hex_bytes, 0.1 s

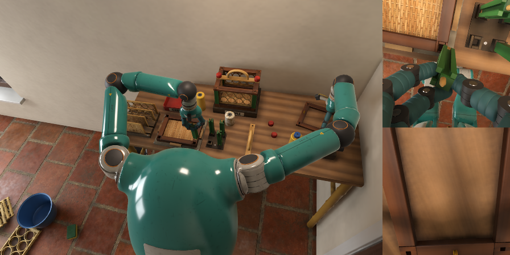R 517 1068 754, 0 100 -1, 52 0 85, 126, tips 0 -101 126, 12 102 129, -12 102 129. L -110 930 664, -2 100 2, 99 2 -14, 3, tips 0 12 144, 12 -16 147, -12 0 144. Base. Camera 1106, -10 81 58, 99 13 0

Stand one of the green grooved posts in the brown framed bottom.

8008008008008008000008008008008008008008008008007FC7E384F7F480D75FFFF800800800800800800800800800800800800
